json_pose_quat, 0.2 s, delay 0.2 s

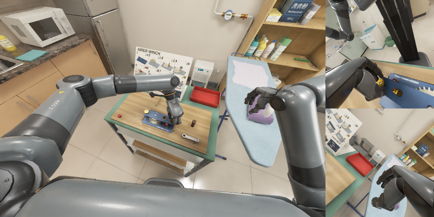R 461 -367 233, 0 1 -100, 99 -17 0, 38, tips 17 19 124, 26 74 125, 6 74 125, -13 40 67. L 461 -25 77, -1 1 -100, 82 57 0, 25, tips 17 -25 123, 25 -67 124, 6 -67 125, -13 -42 57. Camera 125 5 615, 61 5 -79, 8 -100 0
{"right": {"position": [0.461, -0.367, 0.233], "rotation": [0.003, -0.765, -0.644, -0.005], "gripper": 0.038, "thumb": [0.017, 0.019, 0.124], "index": [0.026, 0.074, 0.125], "middle": [0.006, 0.074, 0.125], "ring": [-0.013, 0.040, 0.067]}, "left": {"position": [0.461, -0.025, 0.077], "rotation": [0.005, -0.462, -0.887, -0.003], "gripper": 0.025, "thumb": [0.017, -0.025, 0.123], "index": [0.025, -0.067, 0.124], "middle": [0.006, -0.067, 0.125], "ring": [-0.013, -0.042, 0.057]}}

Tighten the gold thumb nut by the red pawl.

{"right": {"position": [0.461, -0.366, 0.233], "rotation": [0.002, -0.765, -0.644, -0.005], "ring": [-0.013, 0.041, 0.067]}, "left": {"position": [0.460, -0.026, 0.081], "rotation": [0.004, -0.108, -0.994, -0.002], "gripper": 0.027, "middle": [0.006, -0.069, 0.125], "ring": [-0.013, -0.041, 0.062]}}
